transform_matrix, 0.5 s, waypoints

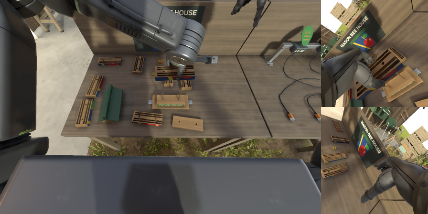R 612 -301 343, 0 0 -100, 87 50 0, 81, tips 13 -10 103, 18 89 104, 3 90 105, -11 90 102, -24 88 86. L 454 -63 231, 0 0 -100, -100 0 0, 52, tips 13 -7 105, 18 -72 105, 4 -72 105, -11 -72 102, -23 -67 91. Base. Camera 119 -1 565, 47 1 -88, 1 -100 0
right matrix: -0.500 0.866 -0.001 0.612 0.866 0.500 -0.002 -0.301 -0.001 -0.001 -1.000 0.343; gripper: 0.081; thumb: 0.013 -0.010 0.103; index: 0.018 0.089 0.104; middle: 0.003 0.090 0.105; ring: -0.011 0.090 0.102; little: -0.024 0.088 0.086
left matrix: -0.003 -1.000 0.002 0.454 -1.000 0.003 0.002 -0.063 -0.002 -0.002 -1.000 0.231; gripper: 0.052; thumb: 0.013 -0.007 0.105; index: 0.018 -0.072 0.105; middle: 0.004 -0.072 0.105; ring: -0.011 -0.072 0.102; little: -0.023 -0.067 0.091
base: 0.000 0.000 0.000

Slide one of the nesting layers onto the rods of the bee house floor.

right matrix: -0.500 0.866 -0.001 0.612 0.866 0.500 -0.002 -0.301 -0.002 -0.002 -1.000 0.343
left matrix: -0.013 -1.000 0.001 0.454 -1.000 0.013 0.004 -0.063 -0.004 -0.001 -1.000 0.149; gripper: 0.038; thumb: 0.015 -0.038 0.099; index: 0.017 -0.054 0.103; middle: 0.003 -0.063 0.104; ring: -0.010 -0.068 0.102; little: -0.023 -0.067 0.092
